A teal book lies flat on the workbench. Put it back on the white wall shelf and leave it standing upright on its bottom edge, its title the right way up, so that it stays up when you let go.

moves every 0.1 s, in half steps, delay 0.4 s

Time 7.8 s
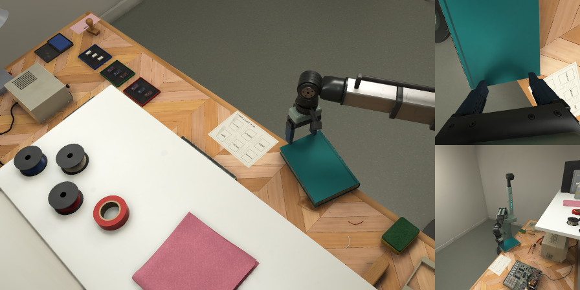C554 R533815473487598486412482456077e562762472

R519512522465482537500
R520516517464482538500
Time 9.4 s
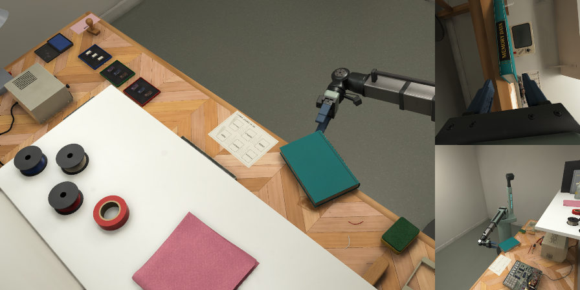C554 R550824486455504411497400497058e595815522

R498500496
R490500480
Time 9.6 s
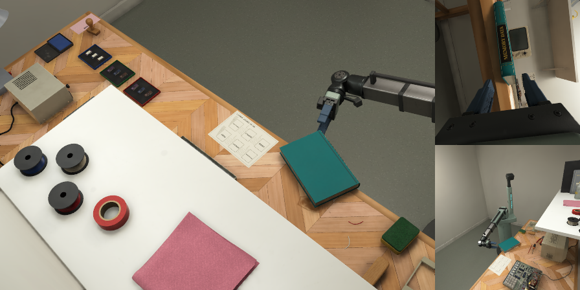C554 R551825486456500410500400500058e595818523

R480498460
R470498443
R466498435500502500482
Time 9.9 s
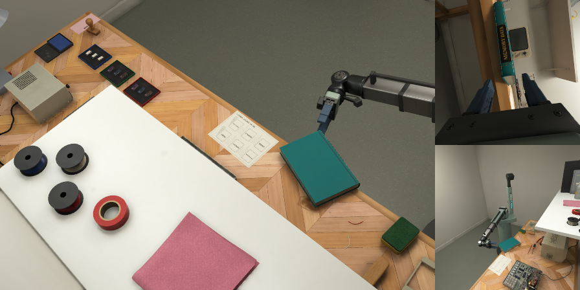C554 R551825486456500410500400499058e595818523

R466500435
R470498440
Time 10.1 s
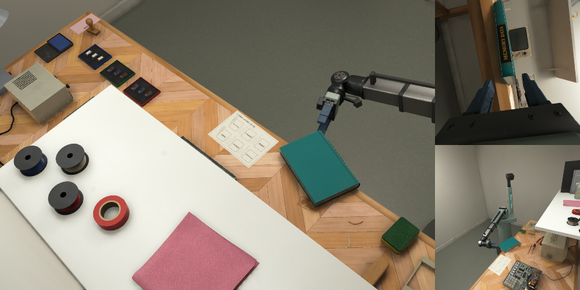C554 R550825484456501410500400499058e595818522

R476498452
R482498464
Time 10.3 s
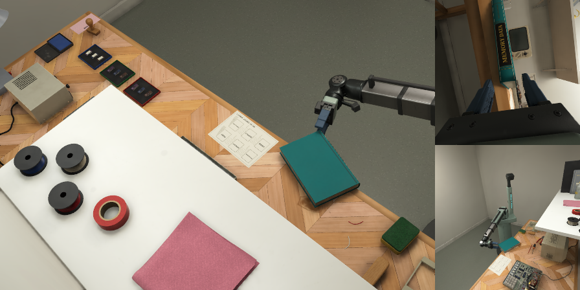C554 R547825479456501410500400499058e592818517

R490500480
hold
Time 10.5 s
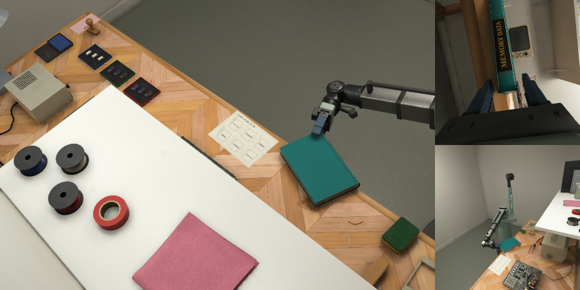C554 R544825472455501410500400499058e590818511

hold
R499500502500500500461
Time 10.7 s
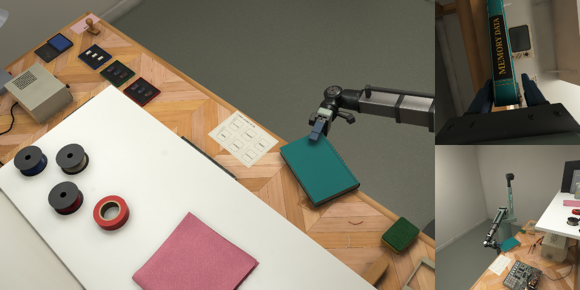C554 R541824467455501410500400499051e588818506

hold
hold
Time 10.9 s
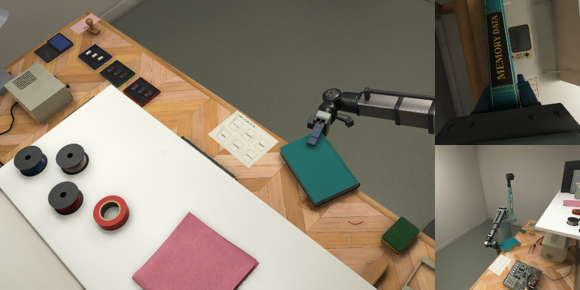C554 R540824464455501411500400499040e587818504

hold
hold
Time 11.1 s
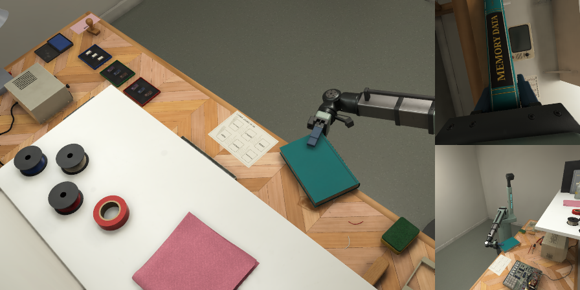C554 R540824464455501411500400499040e587818504

hold
R500482497502500501500
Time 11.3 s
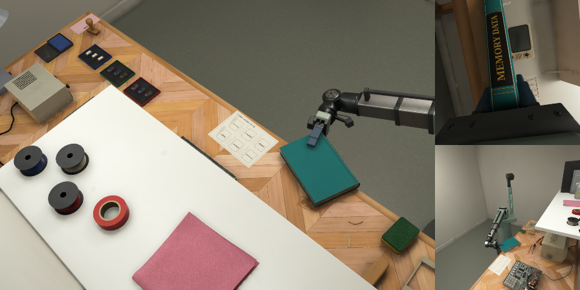C554 R540824464455500411500400500037e587818504

R498462493503498502500
R497436490506498505500
R497426488501498506500
R495424486501498506500
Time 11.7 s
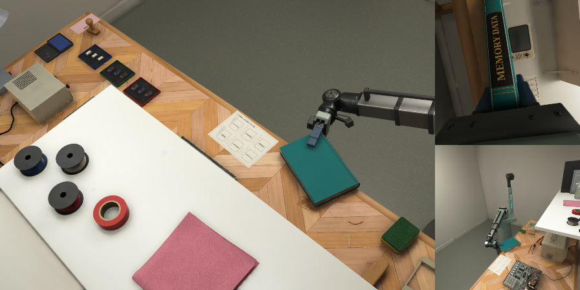C554 R540824464455500411500400500037e587818504

R494436488501498506500
R498458493
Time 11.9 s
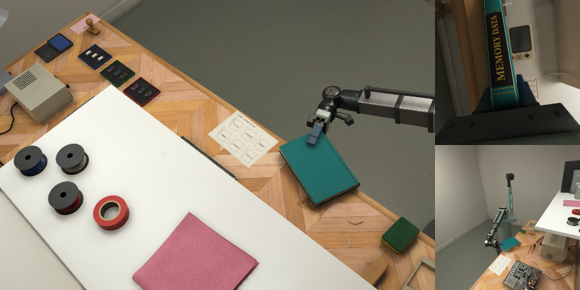C554 R539820463456504410501400495037e586814503

hold
hold
